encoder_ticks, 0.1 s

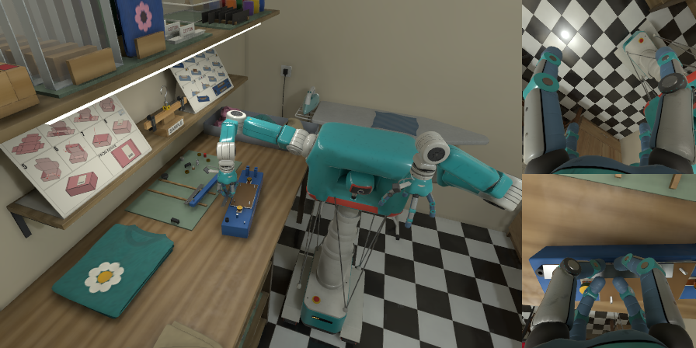R joints -37 91 44 120 -83 94 58, 273 -519 939, -1 0 -100, -80 60 1, 17, tips 0 -15 122, 17 0 123, 0 16 121, -16 0 120. L joints 106 47 -53 94 -66 115 -11, 399 131 1164, 1 0 -100, 0 -100 0, 126, tips 0 73 123, 73 0 123, 0 -73 123, -73 0 123. Torso joints 384. Base. Camera 1204 -96 1773, -78 -23 -58, -31 95 4
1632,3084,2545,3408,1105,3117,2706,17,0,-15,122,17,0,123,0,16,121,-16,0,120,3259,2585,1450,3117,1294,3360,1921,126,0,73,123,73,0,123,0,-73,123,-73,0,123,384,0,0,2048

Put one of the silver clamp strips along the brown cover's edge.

1645,3104,2531,3430,1119,3098,2731,2,0,2,111,-8,0,106,0,-6,108,4,0,108,3259,2585,1450,3117,1295,3360,1921,126,0,73,123,73,0,123,0,-73,123,-73,0,123,384,0,0,2048
